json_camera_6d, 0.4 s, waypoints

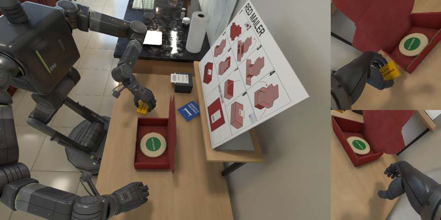R -125 319 629, -3 54 84, 86 -41 30, 56, tips 15 10 125, 21 82 126, 4 80 125, -12 80 122, -27 85 110. L -113 -13 888, -7 56 82, -95 -30 12, 50, tips 15 -12 124, 21 -77 125, 4 -77 125, -13 -77 121, -28 -73 109. Base. Camera 1647, 7 -56 -82
{"right": {"position": [-0.125, 0.319, 0.629], "rotation": [-0.505, -0.733, 0.456, 0.863, -0.410, 0.297], "gripper": 0.056, "thumb": [0.015, 0.010, 0.125], "index": [0.021, 0.082, 0.126], "middle": [0.004, 0.080, 0.125], "ring": [-0.012, 0.080, 0.122], "little": [-0.027, 0.085, 0.110]}, "left": {"position": [-0.113, -0.013, 0.888], "rotation": [-0.314, 0.772, -0.553, -0.947, -0.298, 0.120], "gripper": 0.050, "thumb": [0.015, -0.012, 0.124], "index": [0.021, -0.077, 0.125], "middle": [0.004, -0.077, 0.125], "ring": [-0.013, -0.077, 0.121], "little": [-0.028, -0.073, 0.109]}, "base": [0.000, 0.000, 0.000]}

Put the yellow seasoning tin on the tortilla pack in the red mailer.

{"right": {"position": [-0.124, 0.318, 0.628], "rotation": [-0.505, -0.732, 0.456, 0.862, -0.410, 0.297], "gripper": 0.042, "thumb": [0.015, 0.017, 0.125], "index": [0.021, 0.074, 0.126], "middle": [0.004, 0.073, 0.125], "ring": [-0.012, 0.073, 0.122], "little": [-0.028, 0.090, 0.109]}, "left": {"position": [-0.084, 0.072, 0.828], "rotation": [-0.196, 0.800, -0.566, -0.978, -0.197, 0.060], "gripper": 0.035, "thumb": [0.014, -0.031, 0.121], "index": [0.021, -0.067, 0.123], "middle": [0.004, -0.072, 0.124], "ring": [-0.013, -0.075, 0.122], "little": [-0.028, -0.073, 0.109]}, "base": [0.000, 0.000, 0.000]}
